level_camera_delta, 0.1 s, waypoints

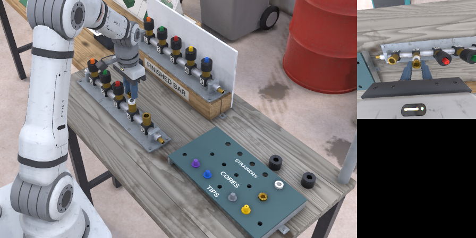R -157 917 1063, -1 100 0, -63 0 77, 23. Base. Camera 1048, 0 70 72, 100 1 0

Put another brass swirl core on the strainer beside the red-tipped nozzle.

R499523500501500500477 B501500500
